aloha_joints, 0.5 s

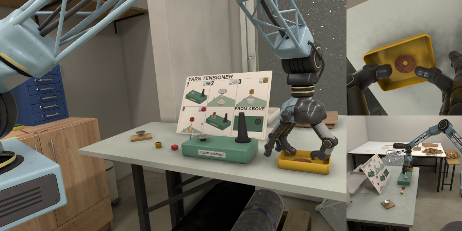R joints 43 53 32 82 -32 54 -84, 776 -312 31, 0 0 -100, 15 99 0, 41, tips 0 -35 158, 30 97 175, 0 30 161, -30 96 176. Torso joints 497. Camera 43 -577 321, 66 73 -19, 72 -68 -10
[0.753, 0.922, 0.556, 1.436, -0.550, 0.935, -1.472, 0.27, 0.000, -0.035, 0.158, 0.030, 0.097, 0.175, 0.000, 0.030, 0.161, -0.030, 0.096, 0.176, 0.497]

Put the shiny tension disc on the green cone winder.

[0.765, 0.887, 0.577, 1.433, -0.535, 0.975, -1.508, 0.37, 0.000, -0.040, 0.163, 0.030, 0.124, 0.158, 0.000, 0.039, 0.167, -0.030, 0.124, 0.158, 0.497]
